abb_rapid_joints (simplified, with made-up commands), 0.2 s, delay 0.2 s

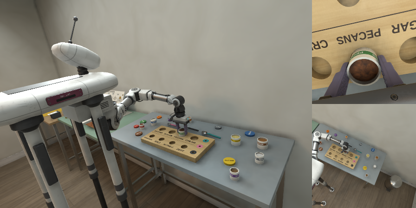R joints -26 99 94 113 -98 -83 -86, 634 -228 59, -1 0 -100, 0 100 0, 52. Torso joints 668. Base. Camera -244 -923 649, 66 68 -31, 67 -72 -16
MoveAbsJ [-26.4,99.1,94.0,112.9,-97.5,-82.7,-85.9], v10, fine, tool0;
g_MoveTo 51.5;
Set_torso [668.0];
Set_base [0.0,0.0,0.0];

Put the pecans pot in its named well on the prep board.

MoveAbsJ [-26.3,98.7,94.5,112.9,-96.9,-82.4,-86.0], v10, fine, tool0;
g_MoveTo 40.4;
